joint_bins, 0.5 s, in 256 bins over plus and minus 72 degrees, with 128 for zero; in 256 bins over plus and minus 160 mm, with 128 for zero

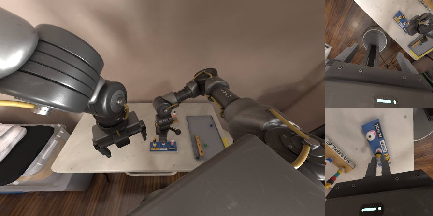R joints 78 30 -110 113 -70 -19 116, 414 -203 125, 0 0 -100, -83 56 -1, 14. L joints 144 -6 -114 126 -35 27 -136, 317 -10 430, 0 0 -100, 0 -100 0, 110. Torso joints 824. Base. Camera 120 -38 780, 60 -32 -73, -47 -88 0

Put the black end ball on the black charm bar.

128 128 128 128 128 128 128 61 128 128 128 128 128 128 128 255 128 128 128 128
